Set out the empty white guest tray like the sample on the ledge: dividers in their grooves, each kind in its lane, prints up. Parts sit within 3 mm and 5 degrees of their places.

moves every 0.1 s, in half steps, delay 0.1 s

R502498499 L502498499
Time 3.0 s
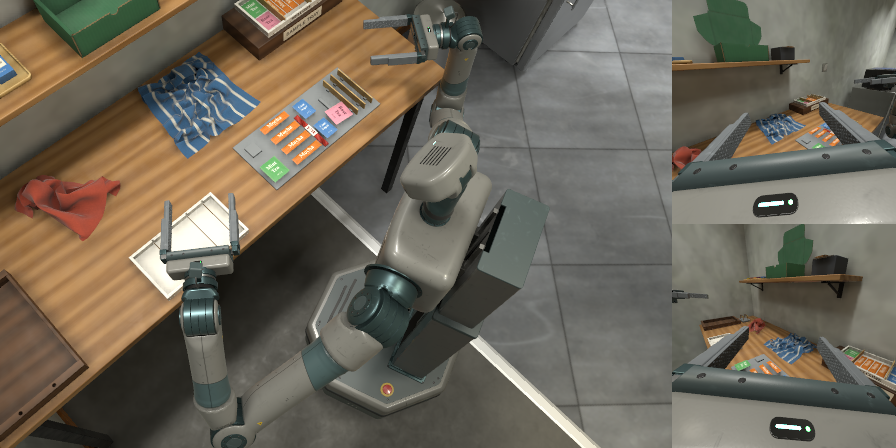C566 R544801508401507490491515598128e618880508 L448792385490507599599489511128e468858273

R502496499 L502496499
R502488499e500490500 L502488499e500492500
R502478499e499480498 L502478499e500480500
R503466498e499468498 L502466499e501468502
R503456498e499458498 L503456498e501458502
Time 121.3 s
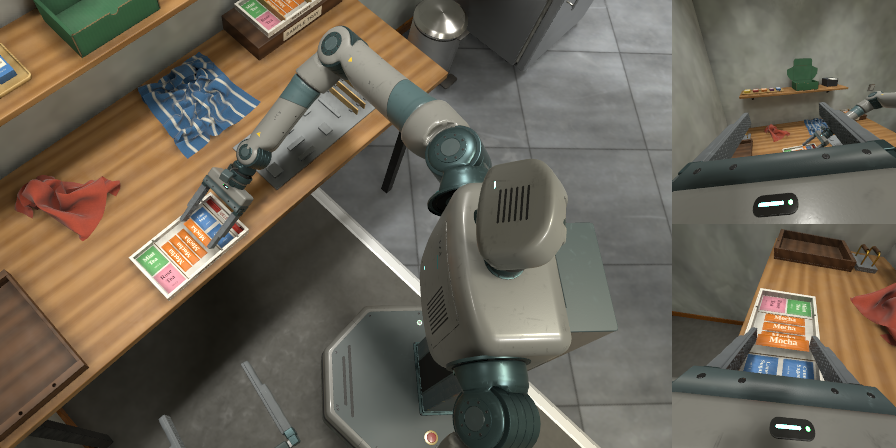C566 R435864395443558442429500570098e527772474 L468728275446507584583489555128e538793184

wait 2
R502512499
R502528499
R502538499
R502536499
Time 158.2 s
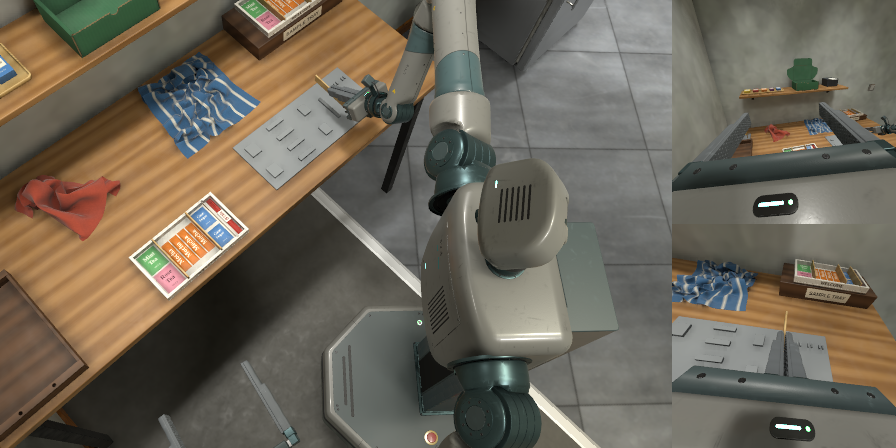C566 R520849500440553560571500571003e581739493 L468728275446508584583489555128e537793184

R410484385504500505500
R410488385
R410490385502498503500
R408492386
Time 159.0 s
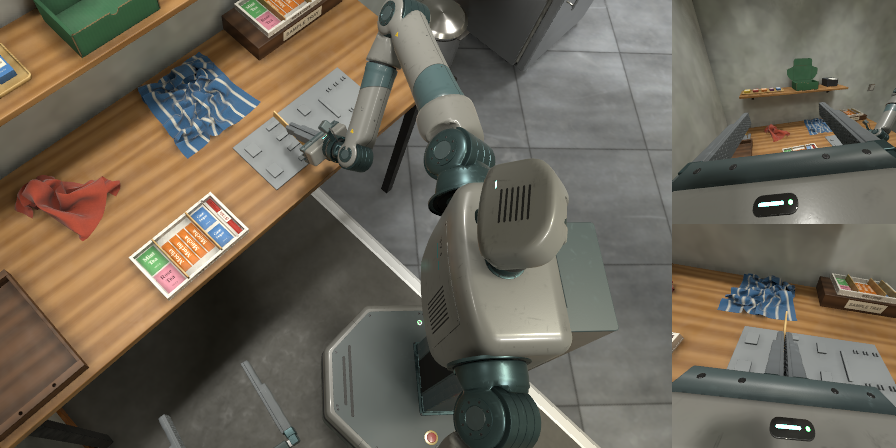C566 R493846466438550561570500571003e559762489 L468728275446508584583489555128e537793184

R408504386495500496500
R407506385496498495500
R407508385494498495500
R410512385493498493500
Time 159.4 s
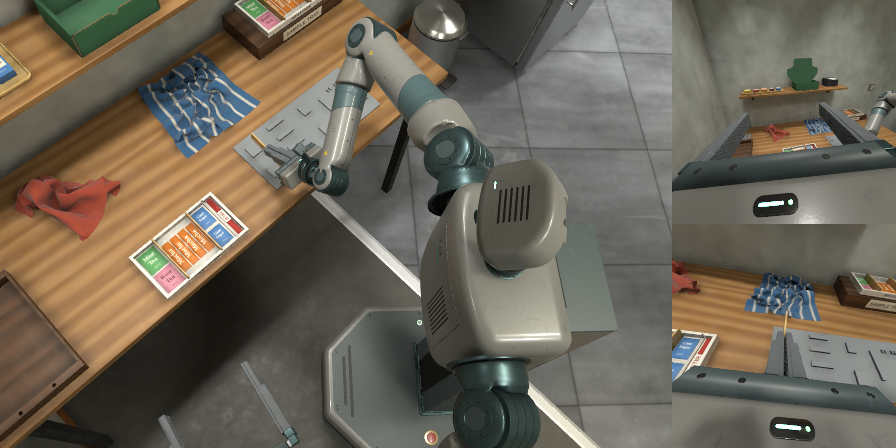C566 R476847446440552560570500571003e537776478 L468728275446508584583489555128e537793184

R410514385493500493500
R411518387493500493500
R410524389491500491500e401540411
R413532393491498491500e411536411
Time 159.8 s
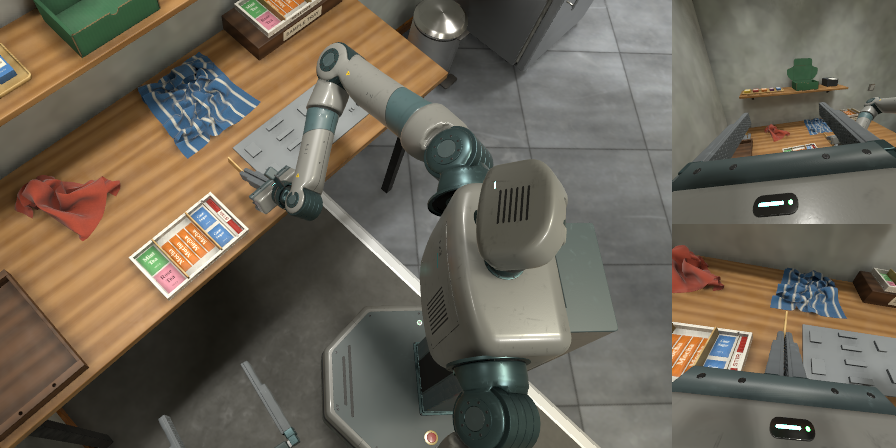C566 R464849431441556558570500571003e525783468 L468728275446508584583489555128e537793184

R424538405491498491500e425532416
R437542420491498494500e442530426
R456544443494500495500
R471542464
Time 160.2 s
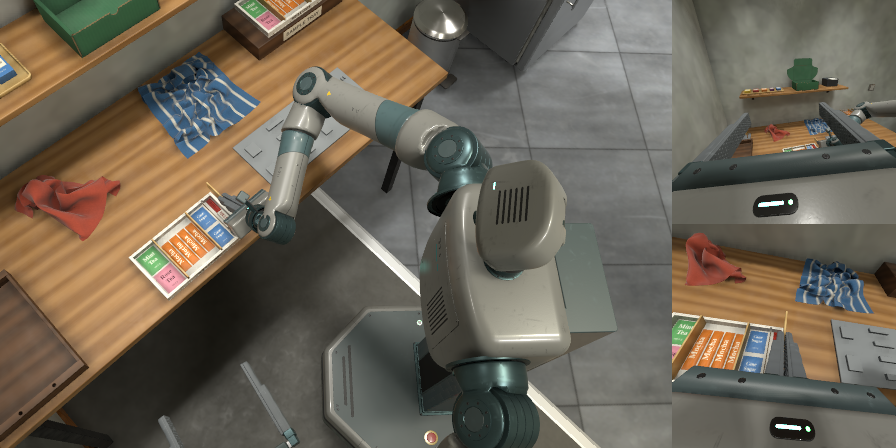C566 R451855415444561556570499571003e513788455 L468728275446507584583489555128e537793184

R486530481
hold
hold
hold
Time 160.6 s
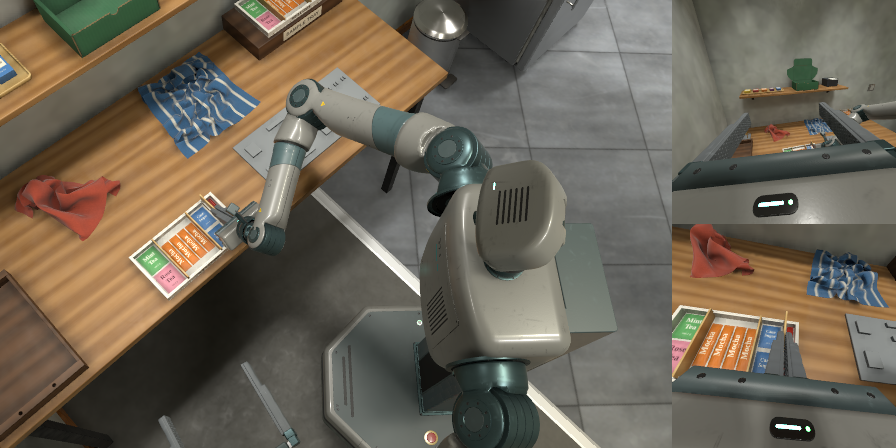C566 R447861410445563555570499571003e510791450 L468728275446507584583489555128e537793184

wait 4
R502498503
hold
hold
hold
